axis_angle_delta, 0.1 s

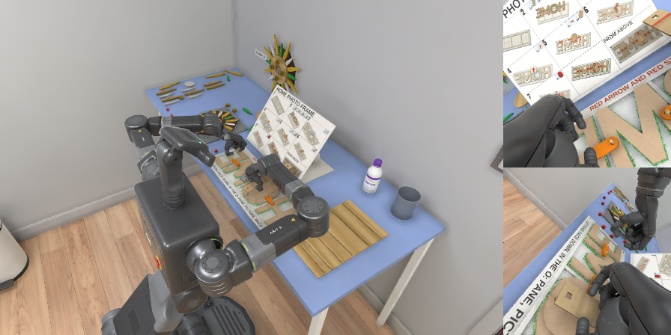R 394 183 73, 9 -1 -100, -2 100 -1, 20, tips 17 22 107, 17 70 108, 6 45 63, -10 42 56, -22 42 51. L 424 404 82, 0 -6 -100, -100 -6 1, 17, tips 17 -25 106, 17 -69 108, 6 -44 74, -10 -40 66, -22 -39 59. Base. Camera -142 -688 1068, 39 65 -66, 86 -51 0

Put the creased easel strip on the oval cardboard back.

right position: 0.2 0.3 -2.0; rotation: 0.36 -0.69 -0.63 0.8; gripper: 0.5; thumb: 0.0 0.6 -0.2; index: 0.1 -0.7 -0.3; middle: 0.0 0.0 0.0; ring: 0.0 -0.1 0.1; little: 0.0 0.0 0.0
left position: 0.0 0.0 0.0; rotation: 0.85 -0.48 -0.21 0.1; gripper: 1.7; thumb: 0.0 0.0 0.0; index: 0.0 0.0 0.0; middle: 0.0 0.0 0.0; ring: 0.0 0.0 0.0; little: 0.0 0.0 0.0
base: 0.0 0.0 0.0
